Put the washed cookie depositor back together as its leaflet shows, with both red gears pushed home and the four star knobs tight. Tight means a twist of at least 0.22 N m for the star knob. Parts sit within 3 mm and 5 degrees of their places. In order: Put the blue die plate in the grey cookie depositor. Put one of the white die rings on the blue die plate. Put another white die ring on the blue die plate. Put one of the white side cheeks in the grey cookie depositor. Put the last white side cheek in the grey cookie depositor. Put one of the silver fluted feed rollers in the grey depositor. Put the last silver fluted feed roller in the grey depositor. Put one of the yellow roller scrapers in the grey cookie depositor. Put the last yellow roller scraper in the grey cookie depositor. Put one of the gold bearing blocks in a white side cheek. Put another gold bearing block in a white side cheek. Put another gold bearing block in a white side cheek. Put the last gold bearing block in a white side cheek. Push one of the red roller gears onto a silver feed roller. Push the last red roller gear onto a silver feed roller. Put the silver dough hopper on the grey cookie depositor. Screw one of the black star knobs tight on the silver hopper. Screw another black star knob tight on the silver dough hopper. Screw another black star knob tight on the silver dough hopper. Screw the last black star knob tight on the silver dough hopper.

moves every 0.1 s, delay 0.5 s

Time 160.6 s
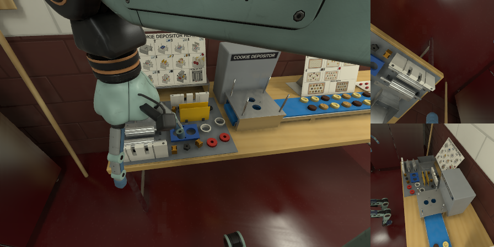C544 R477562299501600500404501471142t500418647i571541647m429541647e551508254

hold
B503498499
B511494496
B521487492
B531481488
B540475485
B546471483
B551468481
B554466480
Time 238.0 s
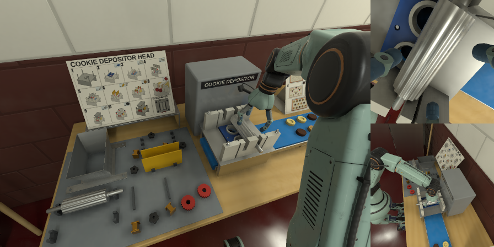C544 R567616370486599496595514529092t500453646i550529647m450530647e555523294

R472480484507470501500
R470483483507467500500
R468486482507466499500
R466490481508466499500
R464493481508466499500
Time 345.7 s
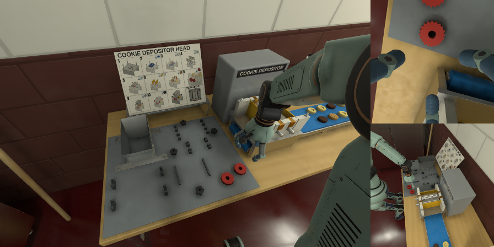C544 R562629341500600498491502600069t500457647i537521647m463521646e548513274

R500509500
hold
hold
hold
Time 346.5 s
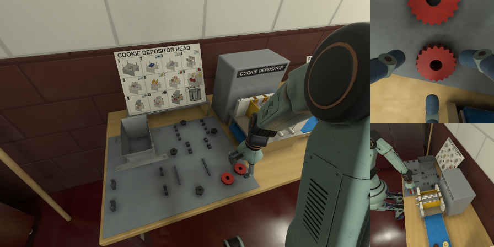C544 R561652338500600499496501600069t500457647i537521647m463521646e550520288

R500501502
R499503503
R499505502
R499505502
R499508501
R500511500
R500511499
R500508500
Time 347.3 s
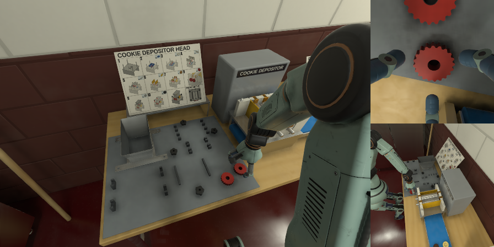C544 R561653339500600499496501600069t500457647i537521647m463521646e550520289

R500504500
hold
hold
R500500500t500505500i496498500m504498500
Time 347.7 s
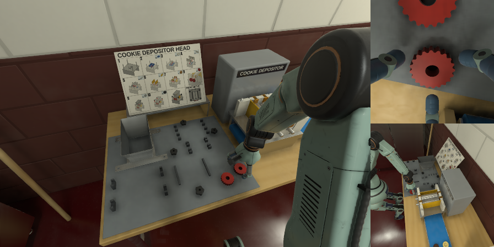C544 R561657339500600499496501600069t500457647i537521647m463521646e550522291

hold
Rt500505500i496498500m504498500
Rt500505500i496498500m504498500
Rt500505500i496498500m504498500
Rt500505500i496497500m504497500
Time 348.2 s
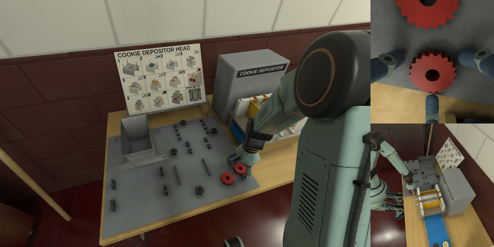C544 R561658339500600499496501600069t500457647i537521647m463521646e550523293

Rt500505500i496497500m504497500
Rt500505500i496498500m504498500
Rt500501500i499500500m504498500
Rt500501500i499499500m501500500
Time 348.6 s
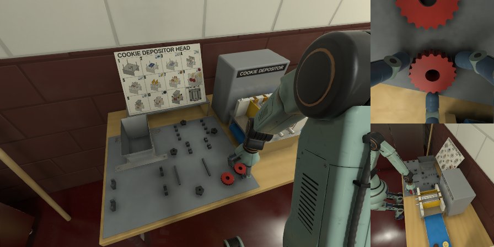C544 R561658339500600499496501600058t500464647i532519647m468519647e550523293

Rt500513495i484490494m515491494
Rt500526489i469482484m529483484
Rt500534482i460477473m539478474
Rt500533483m538478475
hold
